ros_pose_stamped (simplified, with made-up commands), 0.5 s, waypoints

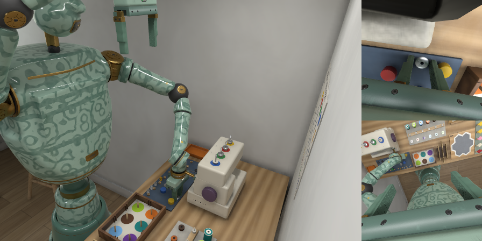R 381 11 713, 6 0 -100, 0 -100 0, 110. L 400 222 20, 1 -1 -100, -7 -100 1, 31. Base. Camera 801 -520 847, -42 78 -46, 87 50 4
right_pose: {position: {x: 0.3808, y: 0.0108, z: 0.7126}, orientation: {x: 1.000, y: -0.002, z: 0.030, w: 0.000}}
right_gripper: {position: 0.1100}
left_pose: {position: {x: 0.3997, y: 0.2219, z: 0.0201}, orientation: {x: 0.999, y: -0.034, z: 0.004, w: 0.004}}
left_gripper: {position: 0.0312}
base: {forward: 0.0000, left: 0.0000, turn_left: 0.000}

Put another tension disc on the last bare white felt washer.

right_pose: {position: {x: 0.3815, y: 0.0108, z: 0.7123}, orientation: {x: 1.000, y: -0.002, z: 0.030, w: 0.000}}
left_pose: {position: {x: 0.3992, y: 0.2213, z: 0.0206}, orientation: {x: 0.999, y: -0.034, z: 0.003, w: 0.003}}
left_gripper: {position: 0.0212}
base: {forward: 0.0002, left: -0.0001, turn_left: 0.000}
